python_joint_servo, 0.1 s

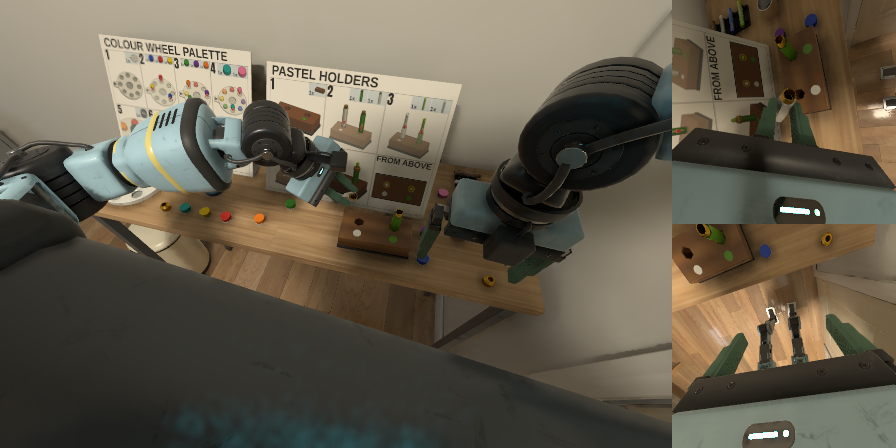R joints 166 11 -141 125 -43 43 -115, 351 -101 216, 0 0 -100, 0 -100 0, 110. L joints 81 47 -69 116 -110 60 129, 489 106 133, 31 -53 -79, -82 28 -51, 20. Torso joints 469. Base. Head 17 55. Camera 141 22 537, 55 17 -82, 30 -95 0
right.servo_j([2.896, 0.191, -2.457, 2.182, -0.752, 0.747, -2.002])
right.gripper.move(0.110)
left.servo_j([1.414, 0.824, -1.207, 2.017, -1.911, 1.051, 2.252])
left.gripper.move(0.020)
torso.move(0.469)
base.move(0.000, 0.000, 0.000)
head.move(0.303, 0.959)

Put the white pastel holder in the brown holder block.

left.servo_j([1.382, 0.818, -1.170, 1.980, -1.824, 1.015, 2.304])
left.gripper.move(0.000)
